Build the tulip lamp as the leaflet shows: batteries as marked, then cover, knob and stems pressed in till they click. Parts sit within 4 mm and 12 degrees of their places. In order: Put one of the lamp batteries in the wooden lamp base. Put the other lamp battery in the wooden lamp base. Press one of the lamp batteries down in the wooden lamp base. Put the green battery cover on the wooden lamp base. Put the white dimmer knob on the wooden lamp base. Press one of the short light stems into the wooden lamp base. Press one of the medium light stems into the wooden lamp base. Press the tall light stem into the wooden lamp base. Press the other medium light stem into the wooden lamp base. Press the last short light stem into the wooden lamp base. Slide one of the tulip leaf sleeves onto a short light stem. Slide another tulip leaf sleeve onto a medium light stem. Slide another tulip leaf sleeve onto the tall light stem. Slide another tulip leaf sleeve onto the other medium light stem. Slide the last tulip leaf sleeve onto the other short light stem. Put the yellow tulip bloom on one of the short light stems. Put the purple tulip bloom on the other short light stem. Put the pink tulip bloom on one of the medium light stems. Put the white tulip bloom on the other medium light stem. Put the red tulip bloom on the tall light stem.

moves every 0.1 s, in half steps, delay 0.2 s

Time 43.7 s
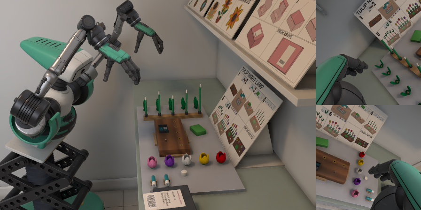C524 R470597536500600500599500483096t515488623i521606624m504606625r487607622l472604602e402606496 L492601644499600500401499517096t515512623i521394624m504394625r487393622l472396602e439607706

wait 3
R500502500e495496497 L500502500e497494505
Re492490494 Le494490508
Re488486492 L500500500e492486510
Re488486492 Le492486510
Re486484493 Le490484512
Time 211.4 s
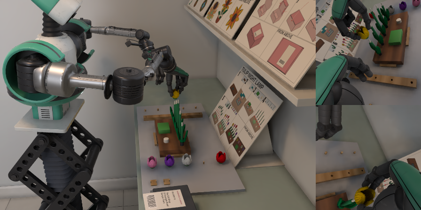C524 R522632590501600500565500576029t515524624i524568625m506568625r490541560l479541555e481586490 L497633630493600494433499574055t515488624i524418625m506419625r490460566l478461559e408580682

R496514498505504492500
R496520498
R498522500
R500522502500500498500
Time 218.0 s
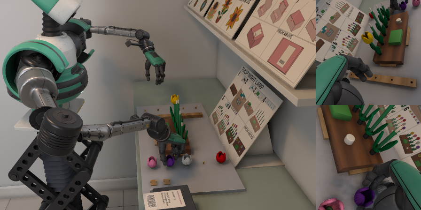C524 R513667513500600500565500576033t515522625i524570626m506570626r490540566l478539559e443595436 L497633630493600494433499574055t515488624i524418625m506419625r490460566l478461559e408580682

Rt500500499i500498500
Rt500506499i499497499m500498499r500500499
Rt501507498r500500497l501500498
Rt501508499i499496499m500498499
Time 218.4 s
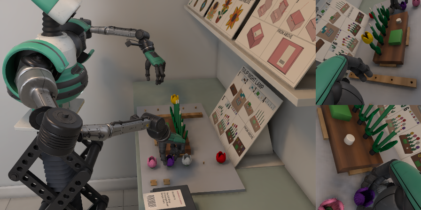C524 R513667513500600500565500576030t515521625i524566626m506566626r490540566l478539559e443595436 L497633630493600494433499574055t515488624i524418625m506419625r490460566l478461559e408580682

R498488500m500497499r500500497l501500497
R500468500r500500497
R500442500l500501498
R500420500
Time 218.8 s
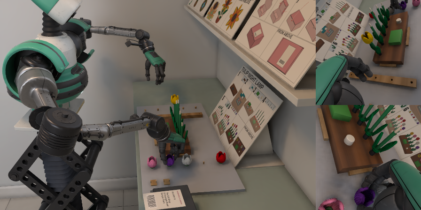C524 R513665513500600500565500576029t515523624i524566626m506567626r490540562l479539556e442594435 L497633630492600494433499574055t515488624i524418625m506419625r490460566l478461559e408580682

R505406509r500501499l500501499
R514402523e520470504
R525412549
R537430572
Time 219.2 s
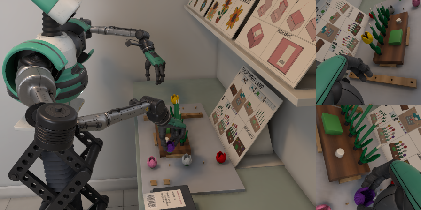C524 R514647515500600500565500576028t515523625i524566626m506567626r490541561l478540555e443589434 L497633630493600494433499574055t515488624i524418625m506419625r490460566l478461559e408580682

R544448587
R546456587
R539464572
R527474553
